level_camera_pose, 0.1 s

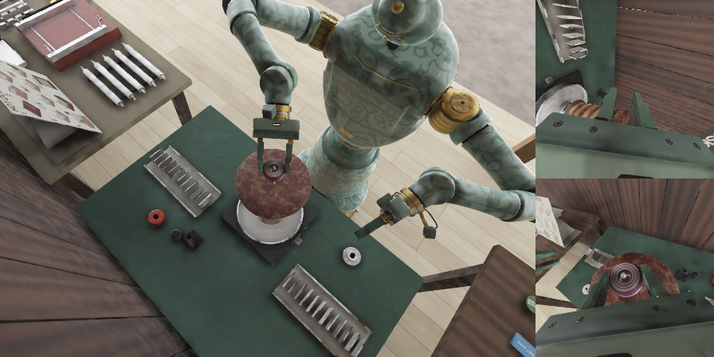R 34 633 330, -4 58 -82, -100 0 5, 55. L 253 691 179, -79 41 -46, -35 -91 -22, 28. Base. Camera 1018, 3 90 43, 100 -3 0
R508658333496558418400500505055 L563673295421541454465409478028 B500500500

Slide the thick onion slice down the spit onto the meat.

R509664333496558419400500505050 L563673295421542454464409478028
